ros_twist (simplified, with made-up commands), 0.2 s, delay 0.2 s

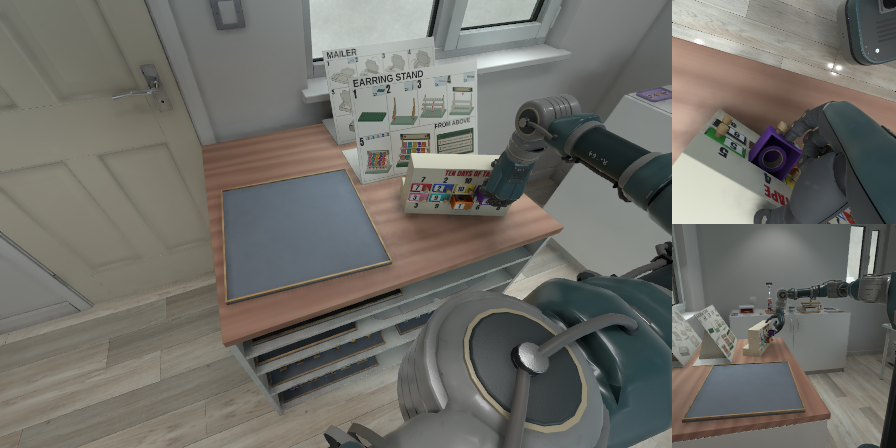R 163 -734 953, 45 -58 -68, -42 53 -74, 52, tips 14 1 124, 15 91 125, 6 44 74, -10 40 66, -22 39 60. Base. Head -50 48. Camera 99 -64 1421, 43 -51 -74, -77 -64 0

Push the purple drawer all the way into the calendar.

twist: {linear: {x: 0.002, y: -0.001, z: 0.002}, angular: {x: -0.02, y: -0.01, z: 0.01}}
gripper: {position: 0.035}
thumb: {thumb_x: 0.000, thumb_y: 0.006, thumb_z: 0.000}
index: {index_x: -0.002, index_y: -0.013, index_z: 0.002}
middle: {middle_x: 0.000, middle_y: 0.000, middle_z: 0.000}
ring: {ring_x: 0.000, ring_y: 0.000, ring_z: 0.000}
little: {little_x: 0.000, little_y: 0.000, little_z: 0.000}
cmd_vel: {linear: {x: 0.000, y: 0.000}, angular: {z: 0.00}}
head: {pan: 0.00, tilt: 0.00}
